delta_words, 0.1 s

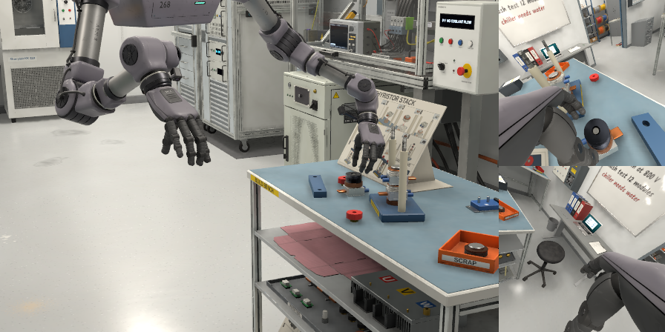R -139 344 1436, 0 100 0, 71 0 -71, 96, tips 15 -12 123, 26 105 124, 5 106 125, -16 106 122, -40 102 103. L 333 566 2169, -24 97 -6, -24 0 97, 62, tips 15 -8 124, 24 -85 125, 5 -85 125, -11 -40 67, -27 -38 59. Base. Camera 657, 0 25 97, 100 1 0

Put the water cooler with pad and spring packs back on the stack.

L left 1 down 4 tipaway 0 open 1t500500500i500500500m500499500r500500500l500500501 B500500500
